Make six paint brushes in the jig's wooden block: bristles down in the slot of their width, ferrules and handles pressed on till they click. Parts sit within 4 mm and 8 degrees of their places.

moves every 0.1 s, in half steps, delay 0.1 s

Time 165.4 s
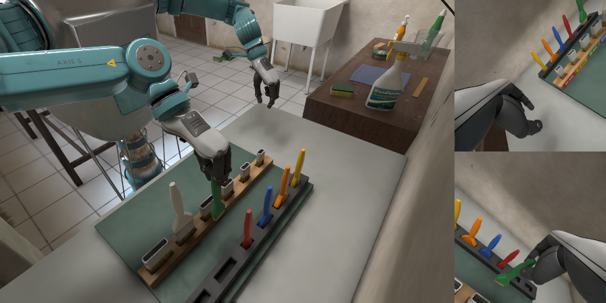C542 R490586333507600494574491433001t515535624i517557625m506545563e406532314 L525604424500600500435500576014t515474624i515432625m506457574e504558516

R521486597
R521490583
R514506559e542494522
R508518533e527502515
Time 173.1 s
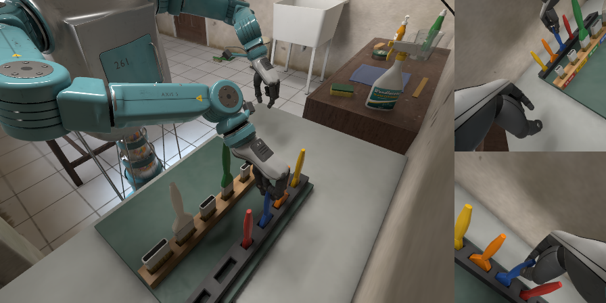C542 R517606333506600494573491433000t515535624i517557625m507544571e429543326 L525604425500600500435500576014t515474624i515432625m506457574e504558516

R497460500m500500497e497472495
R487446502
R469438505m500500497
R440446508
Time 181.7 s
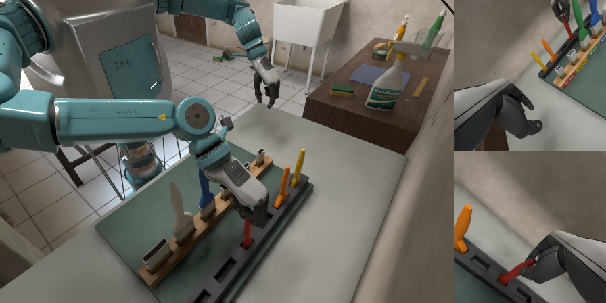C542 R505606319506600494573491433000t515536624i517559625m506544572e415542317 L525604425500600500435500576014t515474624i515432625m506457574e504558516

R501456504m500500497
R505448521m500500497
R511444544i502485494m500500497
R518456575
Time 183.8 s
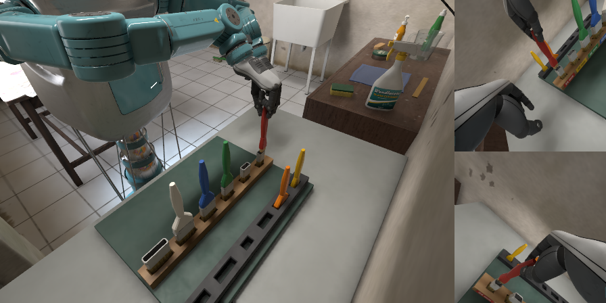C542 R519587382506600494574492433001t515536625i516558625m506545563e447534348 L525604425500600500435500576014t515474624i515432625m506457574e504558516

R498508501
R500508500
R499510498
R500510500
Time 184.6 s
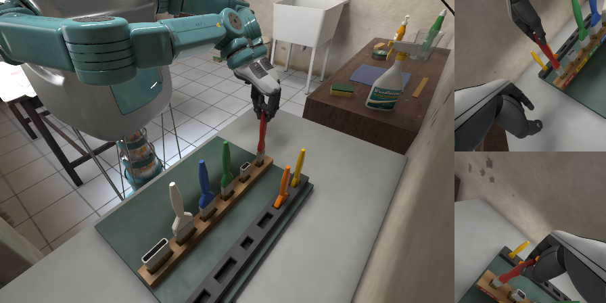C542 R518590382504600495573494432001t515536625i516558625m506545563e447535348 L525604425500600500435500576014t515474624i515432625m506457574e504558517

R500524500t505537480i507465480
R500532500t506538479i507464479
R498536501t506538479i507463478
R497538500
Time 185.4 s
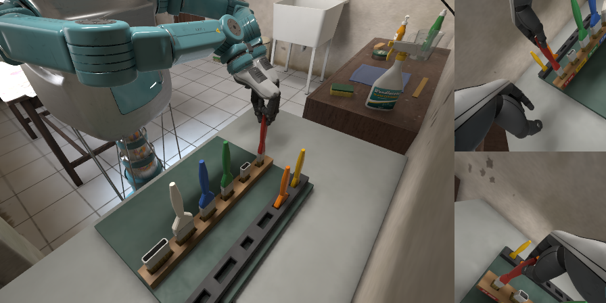C542 R519592382505600495573493432000t514538624i516559625m506545563e447536348 L525605425500600500435500576014t515474624i515432625m506457574e504558516

R500472500
R498476501
hold
hold
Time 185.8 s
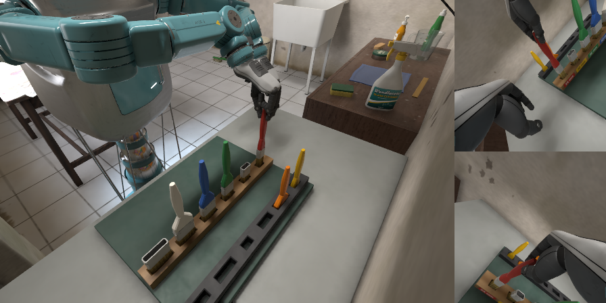C542 R518588382504600496573494432000t514538624i516559625m506545563e447534348 L525604425500600500435500576014t515474624i515432625m506457574e504558517

hold
R500510500500502500500
R500520500502504499500t504529486i506470485e502504503
R500520500t501510497i502489497
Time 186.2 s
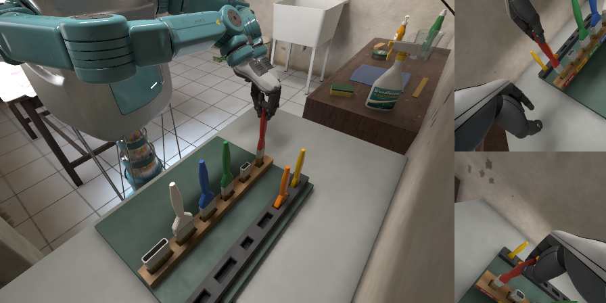C542 R518590382504600496572494431000t514538624i516559625m506545563e447535348 L525604425500600500435500576014t515474624i515432625m506457574e504558517

R500512500t500499500i500501500
R500506500i500501500
R500502500t500499499i499501499
Rt501498499i500501499
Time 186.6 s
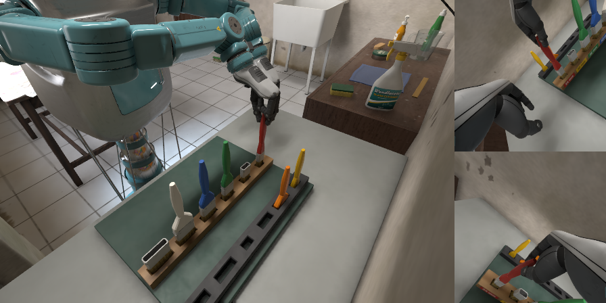C542 R518592382505600496572494431002t514536624i516561626m506545563e447536349 L525604425500600500435500576014t515474624i515432625m506457574e504558517

Rt501493500i500505500m500500502
Rt501491500i500507500m500501504
Rt501494501i500504500m500499506
Ri499500500m500499504
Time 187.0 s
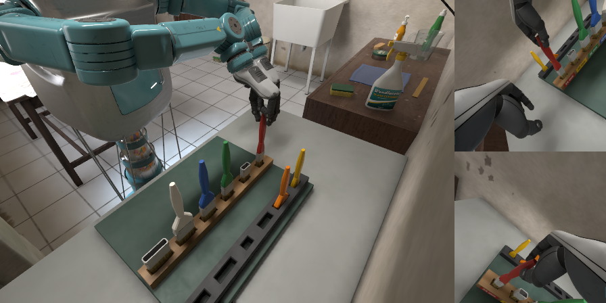C542 R518592382505600496572494431012t515529624i516567625m506545566e447536348 L525604425500600500435500576014t515474624i515432625m506457574e504558517

R500498500m500498505
R500490500m500499505
R500478500i500499500m500499504
R500468500m500500502
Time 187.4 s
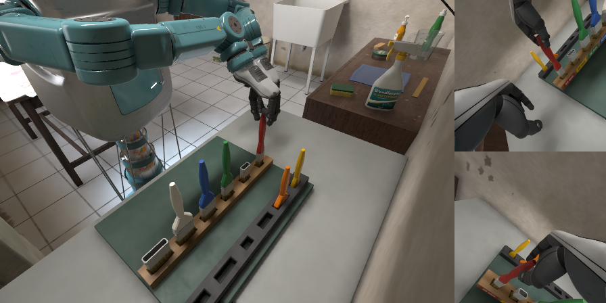C542 R518590382505600496572494431012t515527624i515566626m506543572e447535348 L525604425500600500435500576014t515474624i515432625m506457574e504558516

R503460498m500501502
R517456486
R534462469499498498500t500499500i500501500
R553498453497496500500
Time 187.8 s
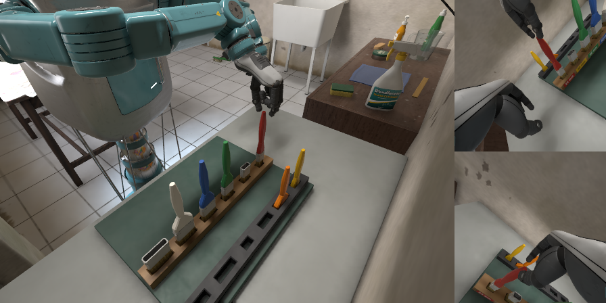C542 R521582380505600496572494431012t515527624i515566626m506544574e447531348 L525604425500600500435500576014t515474624i515432625m506457574e504558517

R568534443497496500500e508518514
R573556440499496498500
R566560442498496497500
R551556455498496497500
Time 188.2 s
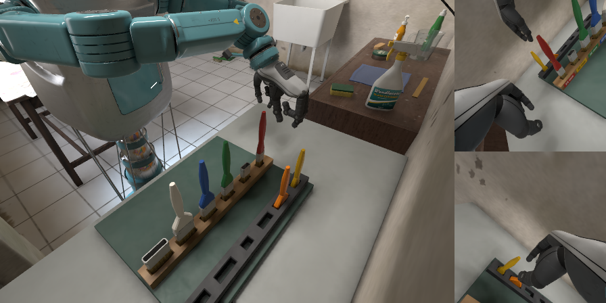C542 R535589368505600495574493433014t515527624i515567626m506544574e450537353 L525604425500600500435500576014t515474624i515432625m506457574e504558516

R535548470
R519530485499498498500
hold
hold
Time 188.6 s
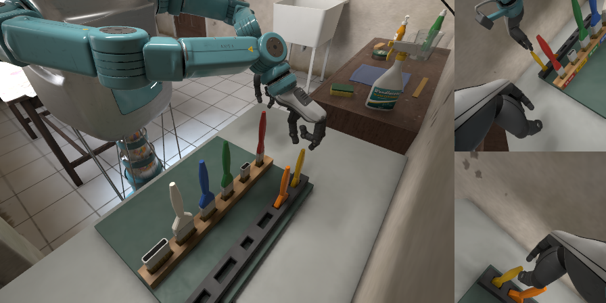C542 R541597362506600494575492434014t515527624i515567626m506544574e451542356 L525604425500600500435500576014t515474624i515432625m506457574e504558516

hold
R502522499
R502544499502502499500
R502548499
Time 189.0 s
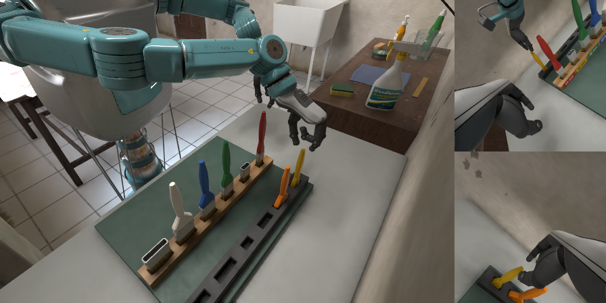C542 R541600362506600494575492434014t515527624i515567626m506544574e451544357 L525604425500600500435500576014t515474624i515432625m506457574e504558516

R500540500t500503500i500497500
R500526500t500506500i500494500
R500514500
Rt500505500i500494500
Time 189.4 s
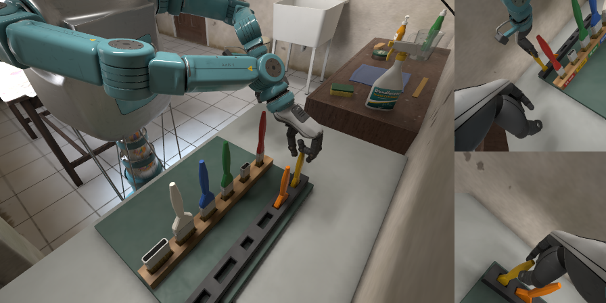C542 R541607362507600495574492434009t515530624i515563626m506544574e451548358 L525604425500600500435500576014t515474624i515432625m506457574e504558516

Rt500505500i501494500
Rt500504500i501494500
Rt500501499i500498499
Rt501506498i501493497m500500499
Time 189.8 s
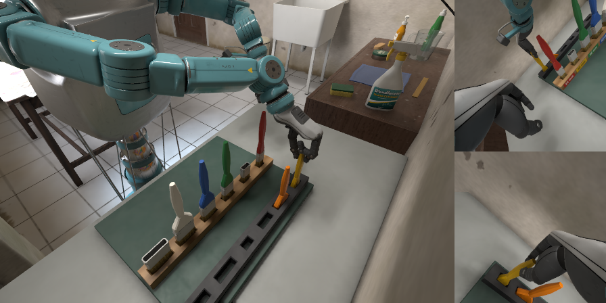C542 R542607362507600495574492434003t515534625i516559626m506544574e451548358 L525604425500600500435500576014t515474624i515432625m506457574e504558516

Rt501512496i502488495m500500497
R500498500t502516494i503485494
R500488500m500500497
R500478500t501515495m500500497
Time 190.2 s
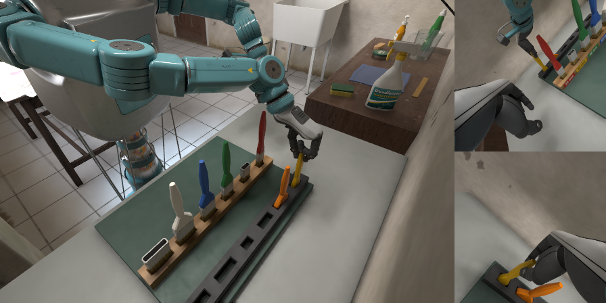C542 R542607362507600495574492434001t515535624i516557625m506544572e451547358 L525604425500600500435500576014t515474624i515432625m506457574e504558516

R500468500m500500497
R497460500m500500497e500472490
R487448502e493462476
R469440505t502515495m500500497e483458458
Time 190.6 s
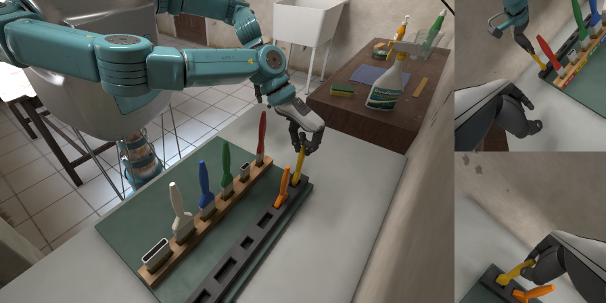C542 R541600362507600495574491434001t515535624i517557625m506544568e450542355 L525605425500600500435500576014t515474624i515432625m506457574e504558516

R440446508
R413460512
R401466513m500500497
R401470513e453470440
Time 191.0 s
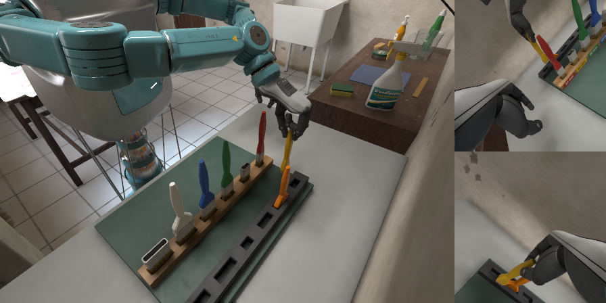C542 R527589364507600495574491434001t515535624i517557625m506544566e442535341 L525604425500600500435500576014t515474624i515432625m506457574e504558517

R411474513
R425484511
R447502508
R471516503
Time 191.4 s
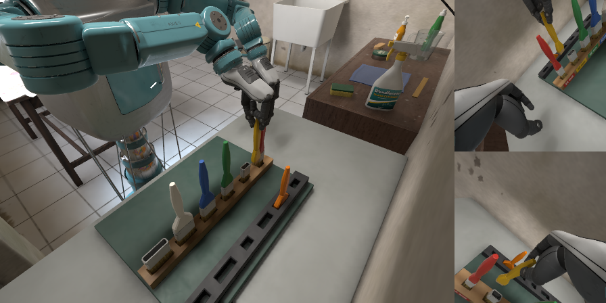C542 R509585366508600495574491434001t515535624i517557625m506544563e435532333 L525604425500600500435500576014t515474624i515432625m506457574e504558517

R487514502501500504500
R496506501
hold
hold
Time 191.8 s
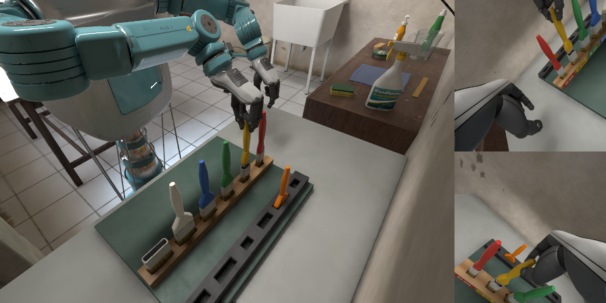C542 R507587367506600495574492434001t515535624i517557625m506544563e435532332 L525604425500600500435500576014t515474624i515432625m506457574e504558517

R501502502500506500500t503515495m500501499
R500504500500510500500
R498504501500512500500
R498504501499512498500
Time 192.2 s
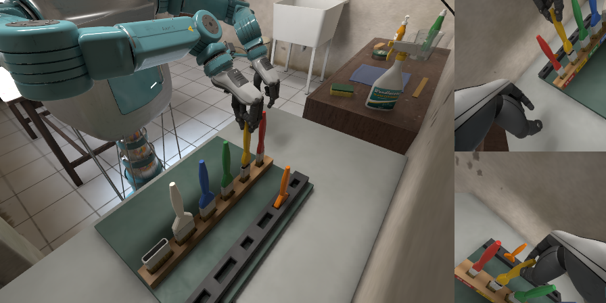C542 R507587367505600495571492430001t516535624i517557625m506545563e436533333 L525604425500600500435500576014t515474624i515432625m506457574e504558516

R500506500
R502508499
R500510500
R500510500
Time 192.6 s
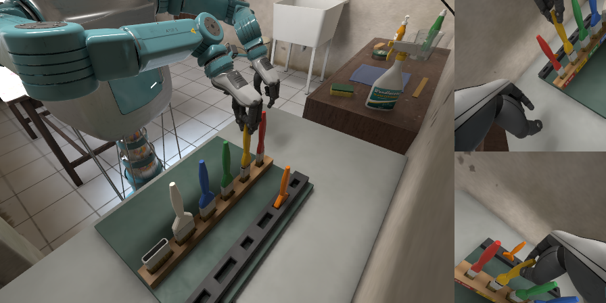C542 R507589367506600494568492427001t516535624i517557625m506545563e437534334 L525604425500600500435500576014t515474624i515432625m506457574e504558516

hold
hold
R500498500
R498488501
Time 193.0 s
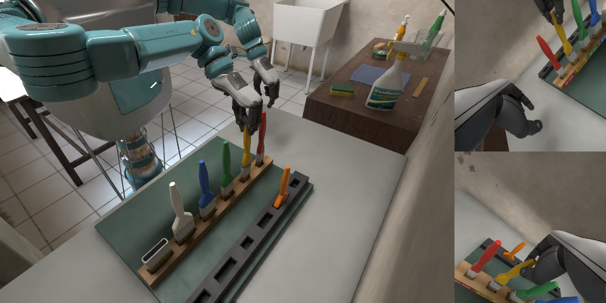C542 R507589367506600494568491427001t516535624i517557625m506545563e437534334 L525604425500600500435500576014t515474624i515432625m506457574e504558516

R500488500
hold
R500498500
hold
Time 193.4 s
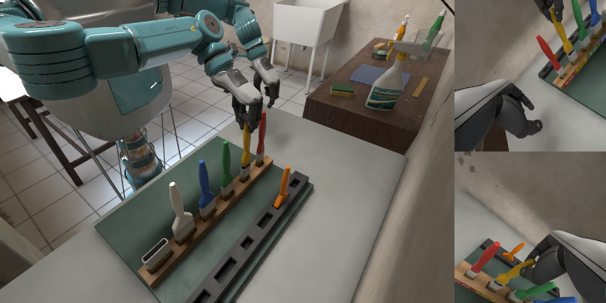C542 R507587367506600494568492427001t516535624i517557625m506545563e437533334 L525604425500600500435500576014t515474624i515432625m506457574e504558517

hold
R500502500500498503500
R499504498500496503500
R499506498500496503500
R500508500
R500510500
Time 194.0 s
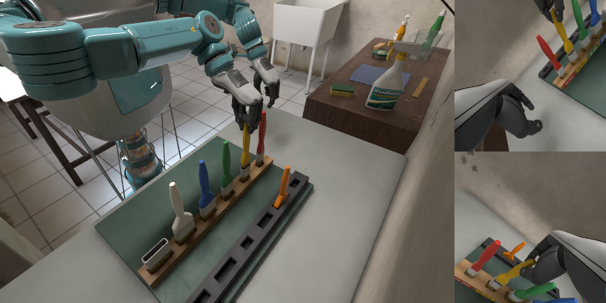C542 R506588367504600494570493429001t516535624i517557625m506545563e437534334 L525604425500600500435500576014t515474624i515432625m506457574e504558517

R500510500t503515495i501486495
Re500496500
hold
hold
